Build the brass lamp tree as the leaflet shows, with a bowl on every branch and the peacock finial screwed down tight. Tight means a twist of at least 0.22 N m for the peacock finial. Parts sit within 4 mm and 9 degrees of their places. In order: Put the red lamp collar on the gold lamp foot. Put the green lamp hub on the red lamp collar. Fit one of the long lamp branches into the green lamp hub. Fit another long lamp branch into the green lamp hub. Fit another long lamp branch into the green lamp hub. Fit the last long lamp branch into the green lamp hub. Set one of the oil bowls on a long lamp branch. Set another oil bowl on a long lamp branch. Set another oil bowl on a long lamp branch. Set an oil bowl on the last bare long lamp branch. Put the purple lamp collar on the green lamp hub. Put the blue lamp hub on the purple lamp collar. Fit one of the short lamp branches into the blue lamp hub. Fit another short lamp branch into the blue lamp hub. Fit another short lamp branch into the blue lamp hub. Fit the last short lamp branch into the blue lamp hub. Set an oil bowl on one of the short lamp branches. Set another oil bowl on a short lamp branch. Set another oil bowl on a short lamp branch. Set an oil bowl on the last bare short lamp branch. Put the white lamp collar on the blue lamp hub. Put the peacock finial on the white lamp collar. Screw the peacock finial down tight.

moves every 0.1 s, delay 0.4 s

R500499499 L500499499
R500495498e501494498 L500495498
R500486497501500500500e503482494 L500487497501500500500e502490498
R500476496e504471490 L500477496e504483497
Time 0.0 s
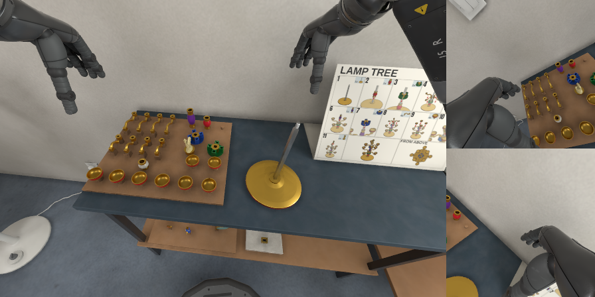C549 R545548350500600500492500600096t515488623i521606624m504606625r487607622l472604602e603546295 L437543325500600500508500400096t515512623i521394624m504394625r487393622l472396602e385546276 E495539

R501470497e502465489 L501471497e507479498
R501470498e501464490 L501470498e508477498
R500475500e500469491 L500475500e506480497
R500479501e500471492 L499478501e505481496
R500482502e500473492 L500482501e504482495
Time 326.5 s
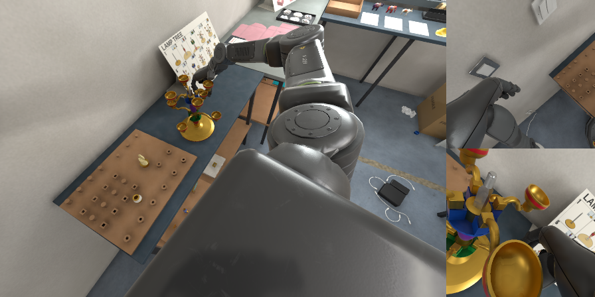C557 R476639418500600500407500536041t515518625i524574625m506574626r490540566l478539560e547559360 L372538248521597485579474445096t515512623i521394624m504394625r487393622l472396602e383533180 E445557

Rt500499500
hold
hold
Rt500501500
hold
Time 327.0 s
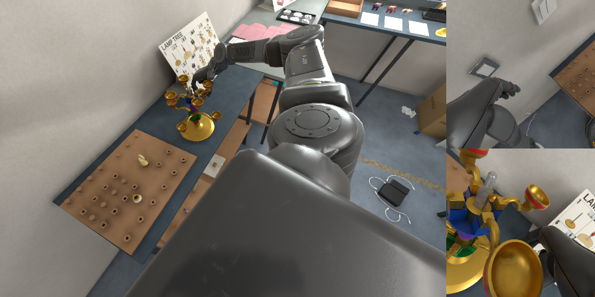C557 R476639418500600500407500536039t515520624i524574625m506574625r490540566l479539559e547559360 L372538248521597485579474445096t515512623i521394624m504394625r487393622l472396602e383533180 E445557

hold
Rt500494500i500506500m500506500
Rt500490500i500509500m500508500
Rt500492500i500507500
Rt500497500
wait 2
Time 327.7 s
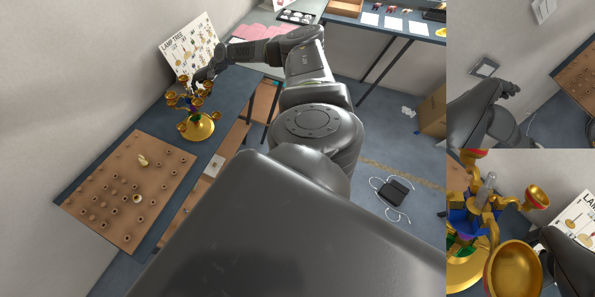C557 R476639418500600500407500536042t515518624i524575625m506576625r490540566l479539559e547559360 L372538248521597485579474445096t515512623i521394624m504394625r487393622l472396602e383533180 E445557

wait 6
R501494500
R501488501
R502479502
R501471503
R501463503500499500500t500506500i500495500m500495500
R501455501500497500500
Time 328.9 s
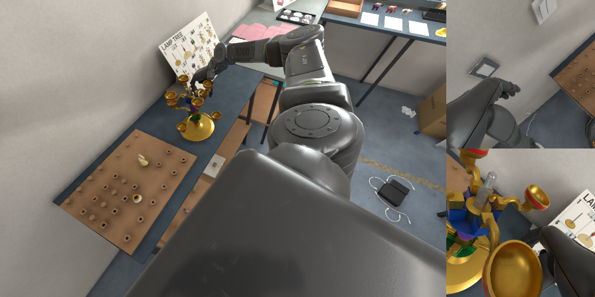C557 R476639419500600500407500536056t515511624i524582625m506582625r490540566l479539559e547559360 L372538248521597485579474445096t515512623i521394624m504394625r487393622l472396602e383533180 E445557

R500448498500496500500t500505500i500495500m500495500
R498445495500495500500t500501500i500499500m500499500e508483499
R494449488500495500500t500505499i500497499m500497499r500500499
R490458479500494500500t500501500i500498500m500498500r499500500
R484471467500494500500t500504500i500497500m500497500
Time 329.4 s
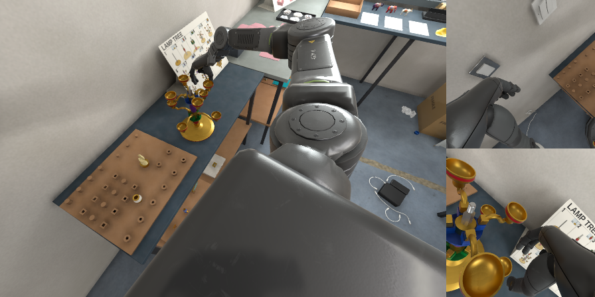C557 R476624420500600500406500535048t515515624i524578626m506578626r490540566l479539559e551554359 L372538248521597485579474445096t515512623i521394624m504394625r487393622l472396602e383533180 E445557

R477483456500493500500t501511499i500494500m500494499r500500498l500501498
R473492448500492500500t500500501i501500500m501500500r501500500l500500501
R470496443499490500500t500497500i500502500m500502500r500500501l500500501
R469498440499489500500
R468499439500489500500
